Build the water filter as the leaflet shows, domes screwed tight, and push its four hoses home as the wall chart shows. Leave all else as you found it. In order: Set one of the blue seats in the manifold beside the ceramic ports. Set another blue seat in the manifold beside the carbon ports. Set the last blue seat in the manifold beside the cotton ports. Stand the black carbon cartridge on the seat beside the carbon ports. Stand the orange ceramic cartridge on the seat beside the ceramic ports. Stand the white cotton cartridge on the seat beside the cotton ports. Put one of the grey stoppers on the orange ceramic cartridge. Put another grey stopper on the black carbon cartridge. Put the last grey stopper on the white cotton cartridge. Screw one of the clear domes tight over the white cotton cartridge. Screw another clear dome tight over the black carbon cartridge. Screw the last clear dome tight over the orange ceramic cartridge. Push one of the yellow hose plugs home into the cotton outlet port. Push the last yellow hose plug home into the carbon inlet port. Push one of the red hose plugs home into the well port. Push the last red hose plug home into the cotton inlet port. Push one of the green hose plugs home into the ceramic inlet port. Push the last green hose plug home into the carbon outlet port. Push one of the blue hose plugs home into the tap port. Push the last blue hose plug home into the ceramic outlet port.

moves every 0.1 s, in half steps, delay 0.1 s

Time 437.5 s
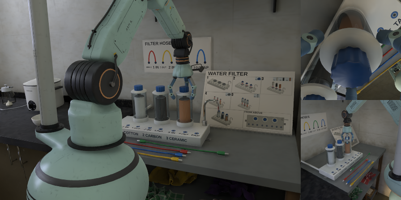C516 R536582537501600500463500407082t500450646i542524646m458525646e496470478

R500500500500494500500
R500500500500472500500
R500500500500448498500i501501500
R500500500500422498500
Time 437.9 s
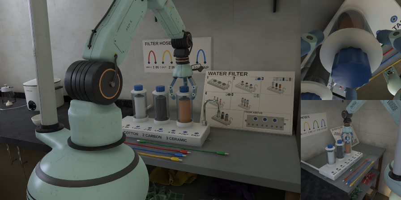C516 R536582537502600500483500402082t500450646i542524646m458525646e496470477

R500500500500404500500
R500500500500396500500m499500500
R500500500500394500500
R500500500500392500500
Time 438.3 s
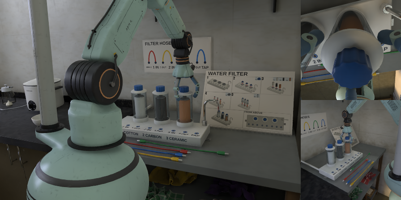C516 R535582537501600501555500416083t500450646i543525646m458525646e496469477

R500500500500394500500m499500501
R502500500500394498500
R502500500500394498500
R500500498498394500500t500500501
